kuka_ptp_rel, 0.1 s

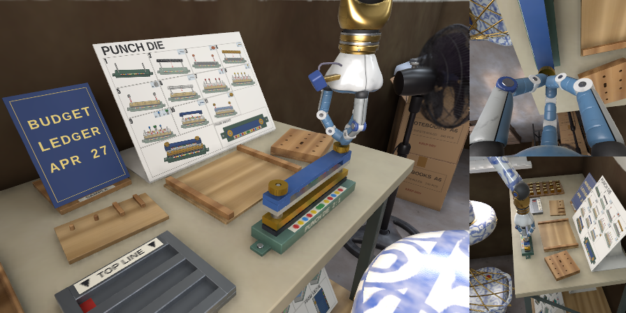R joints 13 19 -19 122 10 40 0, 388 -188 912, 1 0 -100, 78 -62 1, 1, tips 0 -9 143, 3 2 141, -7 10 147. Torso joints 518. Base. Camera 158 301 1126, 65 -61 -44, -69 -72 -2

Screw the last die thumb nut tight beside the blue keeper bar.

PTP_REL {A1 -1.73, A2 0.20, A3 -2.01, A4 0.19, A5 1.26, A6 -0.17, A7 6.88}
GRIP(12.1)
SET_thumb({thumb_x 0.0, thumb_y -1.5, thumb_z 1.2})
SET_index({index_x 1.4, index_y 1.6, index_z 2.8})
